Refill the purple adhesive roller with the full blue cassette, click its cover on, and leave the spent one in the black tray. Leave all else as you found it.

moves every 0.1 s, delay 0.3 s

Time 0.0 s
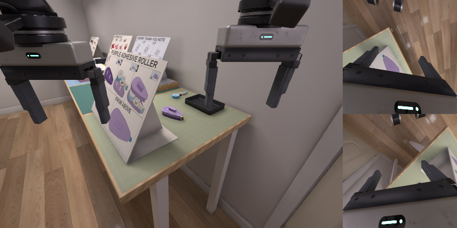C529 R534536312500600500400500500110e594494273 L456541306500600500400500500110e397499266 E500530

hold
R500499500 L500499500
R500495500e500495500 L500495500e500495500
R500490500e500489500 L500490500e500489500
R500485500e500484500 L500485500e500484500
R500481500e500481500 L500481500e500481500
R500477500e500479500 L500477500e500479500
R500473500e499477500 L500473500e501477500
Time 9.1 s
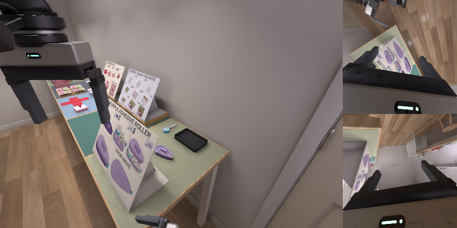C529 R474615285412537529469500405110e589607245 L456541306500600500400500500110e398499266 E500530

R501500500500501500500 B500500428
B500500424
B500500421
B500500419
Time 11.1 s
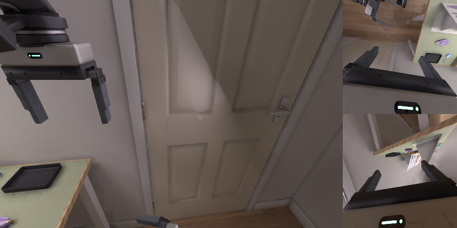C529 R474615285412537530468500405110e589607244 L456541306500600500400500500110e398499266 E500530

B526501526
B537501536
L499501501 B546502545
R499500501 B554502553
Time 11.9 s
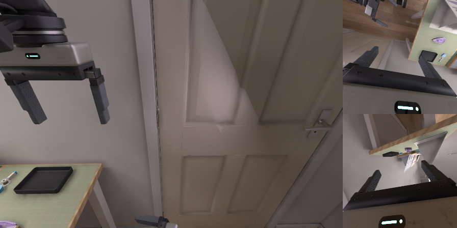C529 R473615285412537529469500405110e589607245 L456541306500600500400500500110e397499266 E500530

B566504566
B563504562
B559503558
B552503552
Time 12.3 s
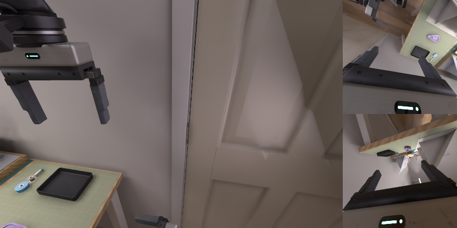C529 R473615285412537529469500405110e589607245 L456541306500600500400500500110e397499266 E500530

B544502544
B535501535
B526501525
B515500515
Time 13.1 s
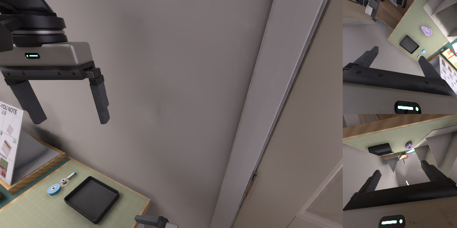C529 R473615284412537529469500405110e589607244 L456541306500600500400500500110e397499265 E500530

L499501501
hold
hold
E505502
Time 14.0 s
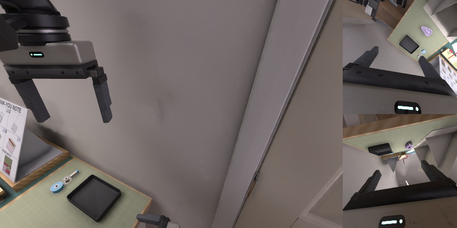C530 R475615285413537532466500406110e590606242 L458541307500600500400500503110e398499269 E502530

E633543
E616538
E586528
E550516
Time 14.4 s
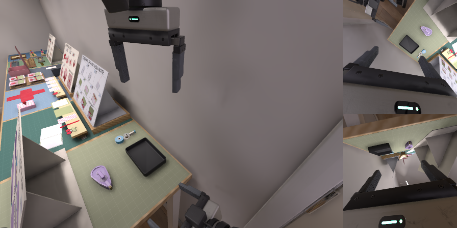C538 R503612291434537566429500429110e588603204 L497538318500600500411500545110e427495309 E527538

hold
hold
hold
hold
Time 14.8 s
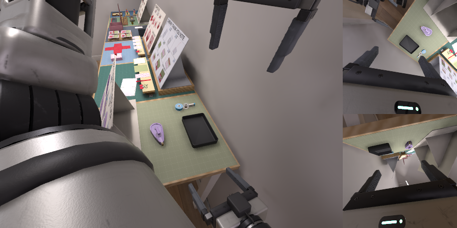C546 R530608286467537587406500465110e571600171 L535535313500600500437500578110e467492333 E551546

hold
hold
L499507502501496499460
L496516504502492498460
L493529508503485496460
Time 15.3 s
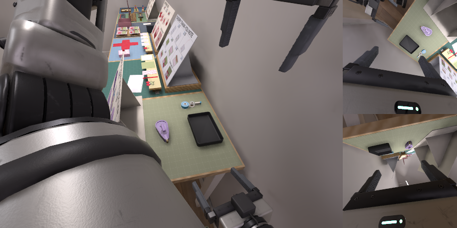C546 R531608285470537588405500467110e570600169 L538534312500600500439500579110e470492334 E553547

L491541512505478495490
L489548514506475495500e483514507
L488549514507474495500
L487549514508473496500
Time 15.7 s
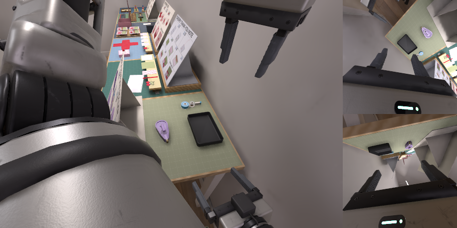C546 R531608285470537588405500467110e570600169 L536544315504600504427500568064e467495336 E553547

L486550515508473497500
L486550515508473497500e502523510
L486550514509473498500e507529513
L485550514509474499500e511531512
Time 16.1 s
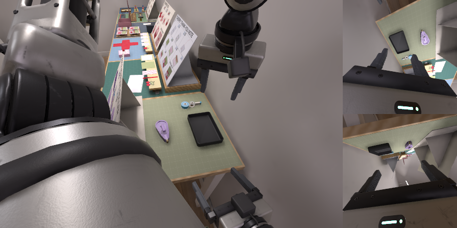C546 R531608285470537588405500467110e570600169 L530565321506598517406499535064e461501339 E553547

L484548514509475500500e511531511
L479546512507478500500e503535509
L473543510505483500500e491538506
L465539507503489500500e475537502
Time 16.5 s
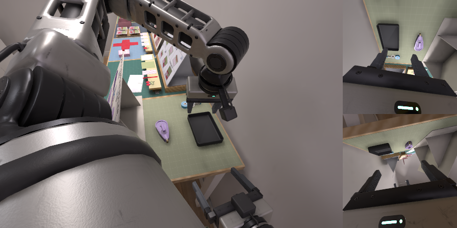C546 R531608285470537588405500467110e570600169 L524587327498595531400499496064e464512344 E553547

L461536505502494500500e467533497
L461535505502497500500e463529494
Re500503501 L464535505501497501500e465525491
L471535508501498501500e473518492
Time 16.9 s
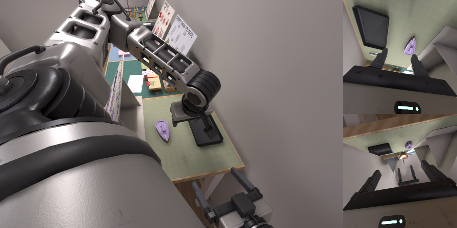C546 R531608285470537588405500467110e570600169 L511605331490593536403500474064e460528347 E553547

L480533510501499500500
L490526509
L496517506
L499508503
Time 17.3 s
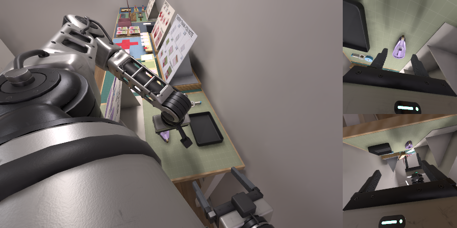C546 R531608285470537588405500467110e570600169 L497620334488592537404500471064e446538344 E553547

hold
L500500500
hold
L500501501
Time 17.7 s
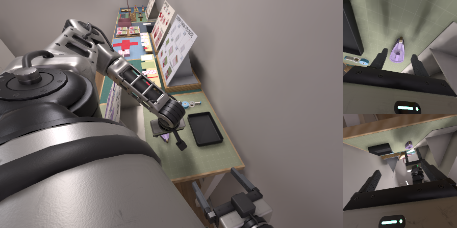C546 R531608285470537588405500467110e570600169 L495627336489592537404500470064e445540343 E553547

L499505503
L498510505
L498516508
L498519510
L498520509e503508500
L498518507e499509499
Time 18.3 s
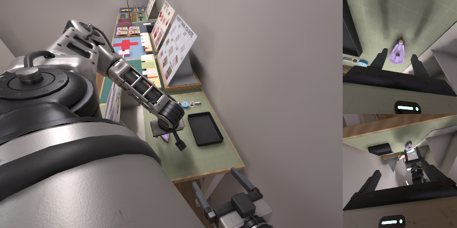C546 R531608285470537588405500467110e570600169 L495630338488592537405500470064e445541343 E553547

L498514505
L499509504
L499505503
L499503502500500500460
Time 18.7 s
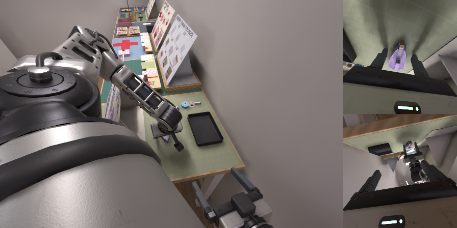C546 R531608285470537588405500467110e570600169 L494638341488592537405500470064e446544343 E553547

L499503502500500500460
L499503501500500500460
L499503501500500500490
L499503501500500500490
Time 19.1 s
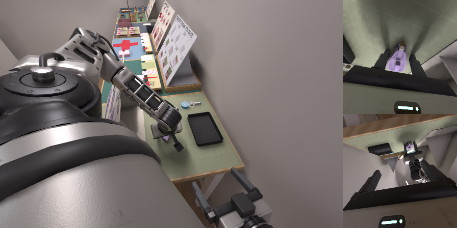C546 R531608285470537588405500467110e570600169 L494639342488592537405500470043e447545343 E553547

L499499501500500500490
L499493501500501500500
L502483501500503500500
L507476501500506500500
L518479503500516500500
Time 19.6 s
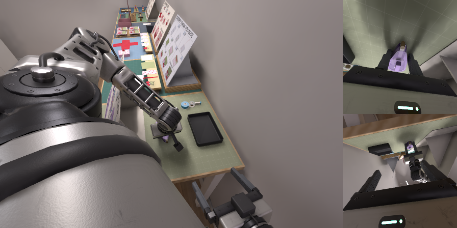C546 R531608285470537588405500467110e570600169 L493638342488592537404500470043e446545343 E553547

L529485504500528500500
L539490505500538500500
L545493505500544500500
L546494504500546500500e509495504
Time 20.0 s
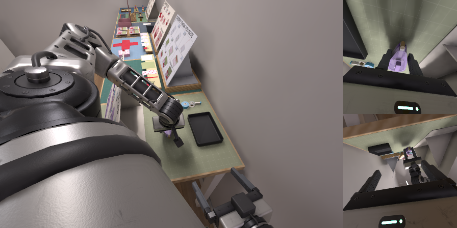C546 R531608285470537588405500467110e570600169 L499630343495592538401500488043e443542342 E553547

L544495502500547500500e510494504
L534496498500547499500e505492502
L522498492500547499500e497494499
L509500487500546499500
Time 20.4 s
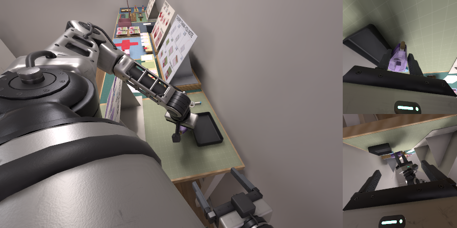C546 R531608285470537588405500467110e570600169 L517627345519592533414500550043e446541343 E553547

L500502483500545500500
L496502483501543500500
L495501483501542500500
Re506498501 L496501487500531500500
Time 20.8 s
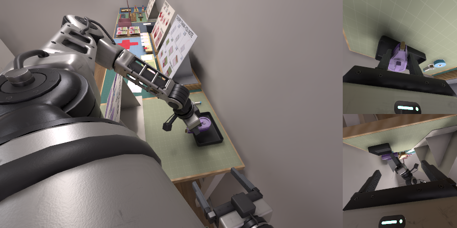C546 R531608285470537588405500467110e570600169 L526627341536592513465501594043e446538343 E553547

Re514494504 L498500494500515499500
Re519491506 L499500498500504500500
R500500500500500500460e520489506
R499501502498500499460e513493510 L499501495500510500500
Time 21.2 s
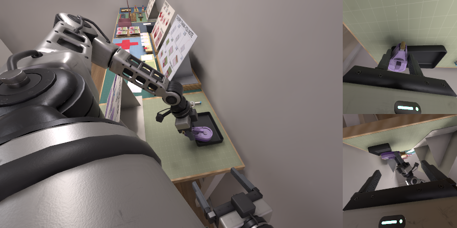C546 R531608285470537588405500467110e571599169 L524627335538592494515500599043e443537342 E553547

R497503506495501499460e503501514 L496502489500527500500
R493507513491502498460e495507525 L493502484500539500500e503504501
R489511523486503495500 L491502482500544500500e507506502
R486514530480505494500 L490503481500546500500
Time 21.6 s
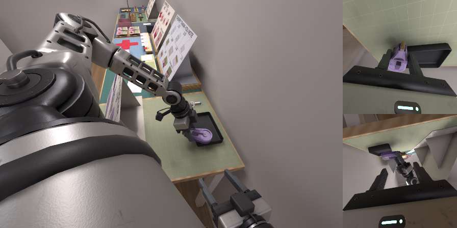C546 R531609286470539587405500468068e578596172 L523628333537592489528500596043e443537342 E553547

R483515533477506493500 L491503482500546499500
R483515533476505494500 L491506484500543500500
R483516531477505494500 L493513488500534500500
R485517528480505495500e480484558 L495519492500522500500
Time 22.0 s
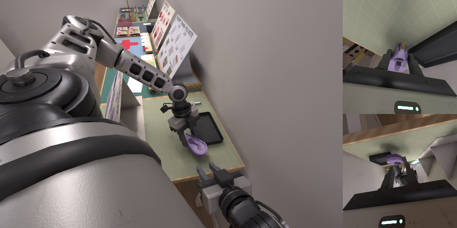C546 R526614296478560577404499474031e573600190 L520628325523592469580501560043e446538343 E553547

R489518524486503497500 L497522496500511499500
R493518518492502499500 L499520499
R496514511 L500513500
R498509506 L500506500
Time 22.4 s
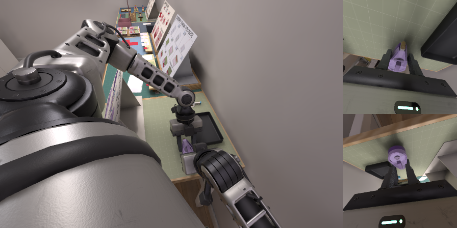C546 R519621310489582556402500481031e563596218 L517635320507592461598501520043e454541345 E553547

hold
hold
hold
R501503503500499500500
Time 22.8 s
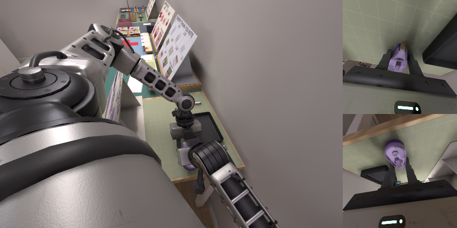C546 R518626314490585552402500482031e559594224 L517639321507592461598500519043e457543346 E553547

R501506507500498500500
R501509509
R500511510500499499500
R499511508
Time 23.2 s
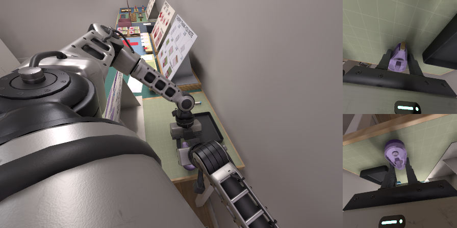C546 R518627315490585552402500481031e558594224 L517639321507592461598500519043e457543346 E553547

R499508506500499500500
R500504503
hold
hold
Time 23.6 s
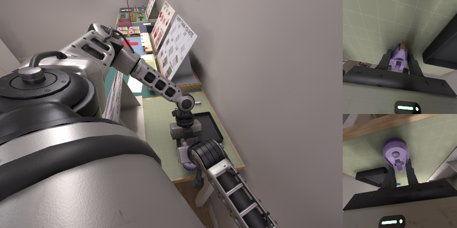C546 R518631318490585552402501479031e557593226 L517639321507592461598500519043e457543346 E553547

hold
R500501501500500500469
hold
hold
hold
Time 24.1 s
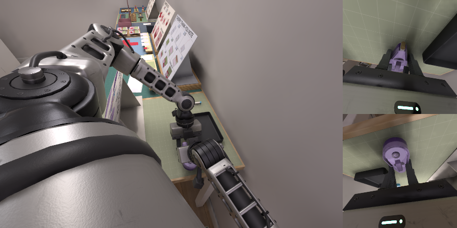C546 R518632319489585552402500479031e557593227 L517639321507592461598500519043e457543346 E553547

hold
L500506500
R500499500 L500509500
R500496500 L500510500
R500493500 L499511500
R500489500
R500484500
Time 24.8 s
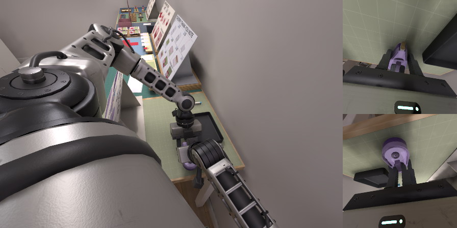C546 R518632319489585552402500479011e557593227 L517639321508592461598500519043e457543346 E553547

R500483501 L499510500
R501490501 L499508500
R500491501 L499506500
R500492501 L499504500
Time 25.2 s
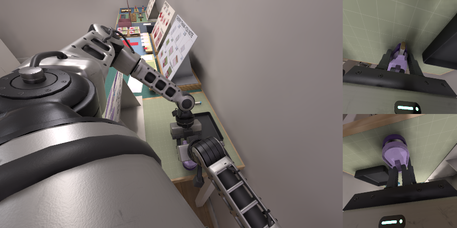C546 R517628319489585552402500479011e557592228 L517639321508592461598500519043e457544346 E553547

R500494501
R500496501
R500498500
hold
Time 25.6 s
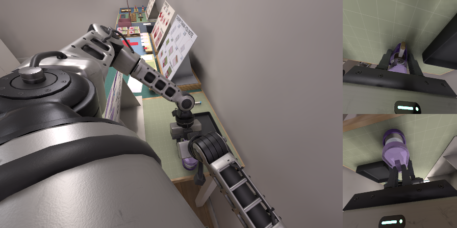C546 R518624319489585552402500479011e557592228 L517639321508592461598500519043e456543346 E553547

hold
hold
hold
R502498494 L499504500501500501521
